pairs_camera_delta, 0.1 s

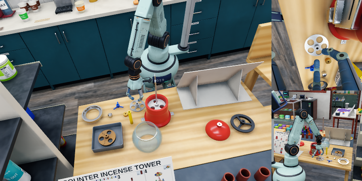R 6 43 1188, 8 78 62, -38 60 -70, 95, tips 0 -119 121, 21 12 147, -21 12 147. Base. Camera 939, -12 -70 -70

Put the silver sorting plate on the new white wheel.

position x=+0 y=+3 z=+4 rotation rx=+0.1 ry=-0.9 rz=-0.4 grip=+1 thumb thumb_x=+0 thumb_y=+0 thumb_z=+1 index index_x=+0 index_y=+0 index_z=+0 middle middle_x=+0 middle_y=-1 middle_z=+0 | base forward=+0 left=+0 turn_left=+0.0
